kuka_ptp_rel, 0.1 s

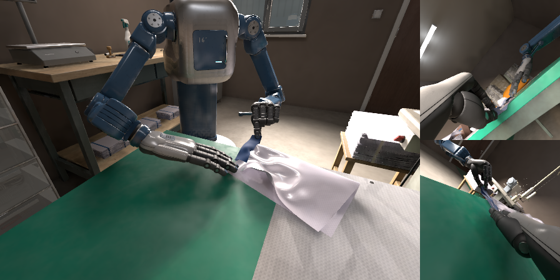R joints 28 38 -20 93 84 -74 -62, 733 -255 658, 19 18 -97, 18 96 21, 40, tips 79 147 106, 38 204 137, 5 214 149, -25 206 139, -57 174 121. L joints -1 33 -34 124 -47 -13 65, 631 38 720, 77 -41 -49, -37 34 -86, 0, tips 22 -55 177, 25 -74 179, 9 -64 89, -14 -61 80, -31 -59 72. Torso joints 187. Camera 1183 -333 1062, -83 27 -49, 31 95 0

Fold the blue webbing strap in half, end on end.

R: PTP_REL {A1 0.17, A2 0.18, A3 0.11, A4 0.24, A5 0.16, A6 -0.24, A7 0.28}
R: GRIP(39.6)
L: PTP_REL {A1 0.07, A2 -0.17, A3 0.00, A4 -0.22, A5 -0.03, A6 0.12, A7 -0.04}
